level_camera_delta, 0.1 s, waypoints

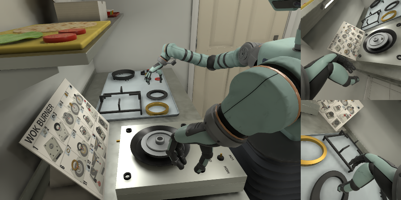R 7 424 1038, -1 100 -1, -98 -1 -21, 61, tips 13 2 105, 20 76 106, 5 76 105. L 64 280 258, 1 100 0, 86 -1 -50, 17, tips 12 -24 104, 19 -54 106, 6 -54 105. Base. Camera 537, -2 47 88, 100 4 0

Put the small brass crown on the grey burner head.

R501502539501512499501t500500500i500500500m500500500 L499500499500501501499t500499500i500500500m500500500 B500501500
